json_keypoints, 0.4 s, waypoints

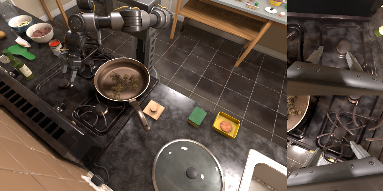R 461 -33 112, 39 25 -89, 53 -85 0, 95. L 719 28 87, 53 -13 -84, -25 -97 -1, 75. Camera 963 651 743, -46 -26 -85, -53 84 3
{"right": {"points": [413.9, -63.0, 218.8, 430.5, 15.4, 112.7, 491.2, -82.0, 112.2]}, "left": {"points": [654.9, 44.4, 187.3, 706.6, -17.4, 86.6, 730.6, 74.0, 87.2]}}

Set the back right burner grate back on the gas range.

{"right": {"points": [527.2, -32.7, 219.5, 548.9, 38.3, 112.7, 601.6, -46.7, 113.8]}, "left": {"points": [588.6, 181.8, 256.0, 643.9, 123.7, 154.9, 661.7, 216.6, 155.5]}}
